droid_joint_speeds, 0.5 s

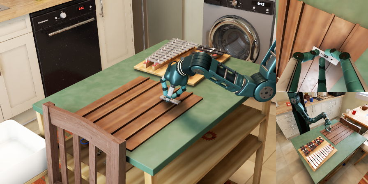R joints -75 18 107 -47 -81 -138, 315 415 38, 35 14 -93, -86 -33 -38, 19, tips 0 -17 153, 15 9 153, -15 9 153. Torso joints 623. Base. Camera -891 1003 802, 82 -31 -48, -38 -92 -5

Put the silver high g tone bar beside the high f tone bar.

[0.00, 0.00, 0.00, 0.00, 0.00, 0.00, 0.96, 0.000, 0.015, 0.000, -0.007, -0.005, -0.001, -0.005, 0.003, 0.000, 0.000, 0.000, 0.000, 0.000]
